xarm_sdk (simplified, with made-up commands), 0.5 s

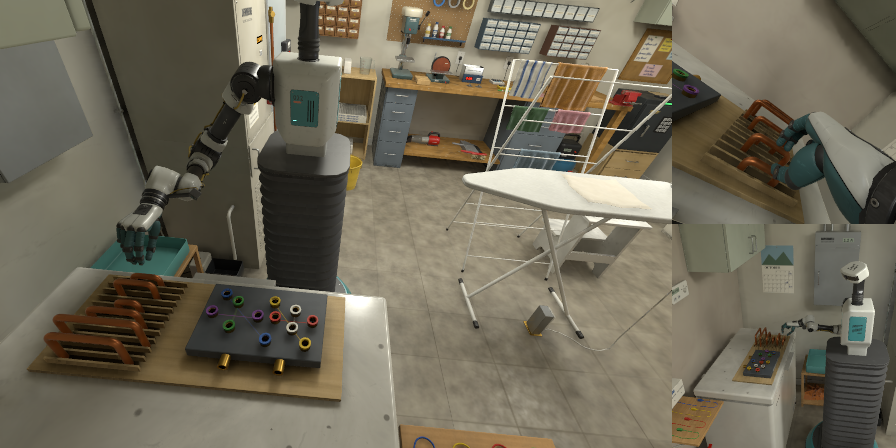R 490 -357 106, 51 0 -86, 86 -1 51, 27, tips 15 26 124, 24 68 125, 6 68 125, -10 40 67, -22 39 60. Base. Camera 1041 118 695, -79 1 -61, -5 100 8
arm.set_servo_cartesian([489.5, -356.8, 105.8, 149.2, -0.2, 89.4])
arm.set_gripper_position(239)
arm.move_thumb(15.1, 25.7, 124.3)
arm.move_index(23.6, 67.7, 125.1)
arm.move_middle(5.9, 67.8, 125.4)
arm.move_ring(-9.9, 40.0, 66.5)
arm.move_little(-21.5, 39.1, 60.1)
base.move(0.0, 0.0, 0.0)

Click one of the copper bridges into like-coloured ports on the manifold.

arm.set_servo_cartesian([489.3, -357.0, 87.9, 149.1, -0.2, 89.4])
arm.move_thumb(14.6, 25.5, 124.6)
arm.move_index(23.6, 67.6, 126.0)
arm.move_middle(5.9, 68.0, 125.4)
arm.move_ring(-10.0, 40.1, 66.7)
arm.move_little(-21.3, 39.1, 60.2)
base.move(0.0, 0.1, 0.0)
